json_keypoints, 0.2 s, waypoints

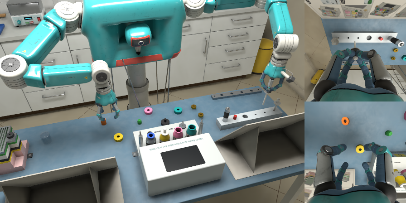R 291 -181 130, -1 1 -100, 71 70 0, 58, tips 0 -36 123, 36 0 123, 0 36 123, -36 0 123. L 386 513 193, 0 0 -100, 71 -71 0, 5, tips 0 9 122, 9 0 121, 0 -9 122, -10 0 121. Base. Camera 1069 -171 838, -74 18 -65, 25 97 -2
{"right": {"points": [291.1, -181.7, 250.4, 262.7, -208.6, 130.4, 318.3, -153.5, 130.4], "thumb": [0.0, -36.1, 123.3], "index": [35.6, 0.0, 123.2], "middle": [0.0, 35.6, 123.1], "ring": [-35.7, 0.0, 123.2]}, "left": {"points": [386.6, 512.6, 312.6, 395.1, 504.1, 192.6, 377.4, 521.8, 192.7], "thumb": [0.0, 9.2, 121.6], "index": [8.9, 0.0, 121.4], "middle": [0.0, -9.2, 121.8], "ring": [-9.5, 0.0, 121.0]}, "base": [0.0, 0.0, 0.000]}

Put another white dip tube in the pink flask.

{"right": {"points": [291.3, -181.8, 250.3, 262.8, -208.6, 130.3, 318.5, -153.5, 130.3], "thumb": [0.0, -35.9, 123.3], "index": [35.9, 0.0, 123.3], "middle": [0.0, 35.9, 123.1], "ring": [-36.0, 0.0, 123.3]}, "left": {"points": [393.8, 465.6, 326.3, 400.2, 458.8, 206.3, 386.1, 473.0, 206.4], "thumb": [0.0, -13.7, 104.6], "index": [-22.9, 0.0, 93.5], "middle": [0.0, 22.8, 94.8], "ring": [21.4, 0.0, 95.0]}, "base": [0.1, 0.0, 0.000]}
